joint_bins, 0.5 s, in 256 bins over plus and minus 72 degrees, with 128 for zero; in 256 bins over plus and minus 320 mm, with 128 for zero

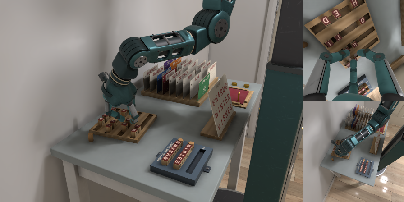R joints -69 11 77 -28 -70 -157, 281 299 64, 9 -38 -92, -72 -67 20, 24, tips 0 -20 152, 18 10 153, -17 10 153. Torso joints 825. Base. Camera -238 854 472, 55 -72 -43, -80 -60 -1

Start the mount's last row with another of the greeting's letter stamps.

131 132 121 127 131 126 41 128 128 128 128 128 128 128 128 128 128 128 128 128
